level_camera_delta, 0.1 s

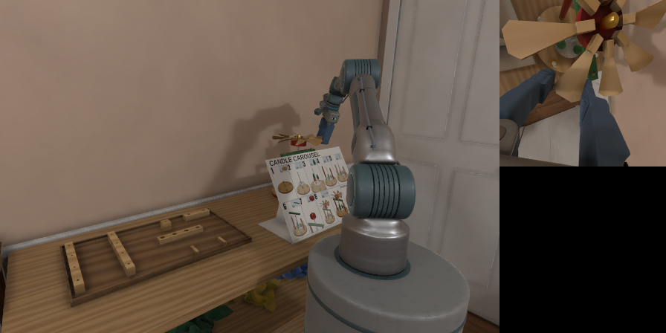R 335 220 1398, -22 93 30, -14 -33 93, 46. Base. Camera 507, 0 25 97, 100 0 0

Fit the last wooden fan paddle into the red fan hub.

R499500500500500500513
